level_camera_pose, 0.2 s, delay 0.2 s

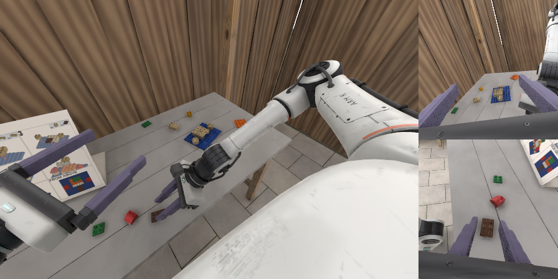R -155 502 186, -67 70 -22, -31 0 95, 45. L -202 246 211, 39 14 91, 90 14 -41, 128. Base. Camera 560, 0 72 70, 100 0 0
R461625296433570478469500595045 L449561303539514591590514459128 B500500500

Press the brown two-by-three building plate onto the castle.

R460628296433570478469501595045
